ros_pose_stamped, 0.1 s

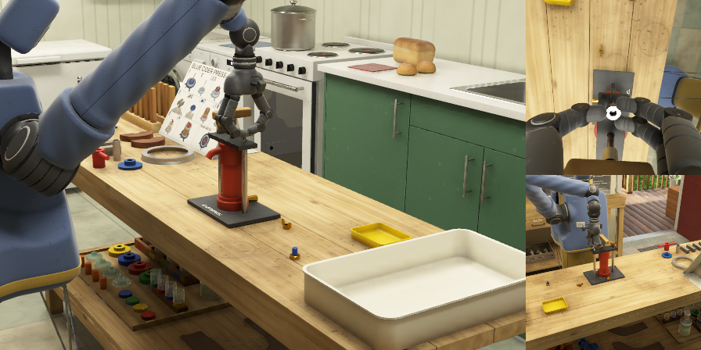R 628 -103 229, -1 0 -100, -100 -6 1, 11, tips 0 -21 158, 15 13 160, -15 13 160. Camera -332 -1966 742, 46 84 -28, 88 -48 0
pose: {position: {x: 0.6280, y: -0.1029, z: 0.2287}, orientation: {x: 0.727, y: -0.686, z: -0.001, w: 0.003}}
gripper: {position: 0.0113}
thumb: {thumb_x: 0.0000, thumb_y: -0.0211, thumb_z: 0.1583}
index: {index_x: 0.0152, index_y: 0.0126, index_z: 0.1604}
middle: {middle_x: -0.0152, middle_y: 0.0128, middle_z: 0.1599}

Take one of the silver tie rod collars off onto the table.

pose: {position: {x: 0.6251, y: -0.1098, z: 0.2427}, orientation: {x: 0.727, y: -0.687, z: -0.001, w: 0.003}}
gripper: {position: 0.0000}
thumb: {thumb_x: 0.0000, thumb_y: -0.0192, thumb_z: 0.1576}
index: {index_x: 0.0152, index_y: 0.0099, index_z: 0.1590}
middle: {middle_x: -0.0152, middle_y: 0.0101, middle_z: 0.1587}
